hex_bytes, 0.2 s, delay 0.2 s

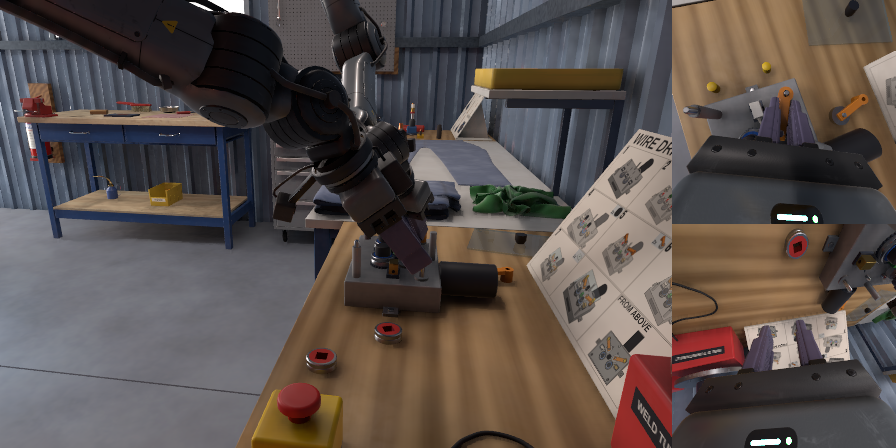R 89 202 517, 58 79 21, -13 -16 98, 34. L 147 280 821, 38 78 50, 80 1 -61, 15. Base. Camera 359, 0 31 95, 100 0 0

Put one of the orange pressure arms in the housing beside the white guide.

800800800800800800A3D800800800800800800AD2800800800
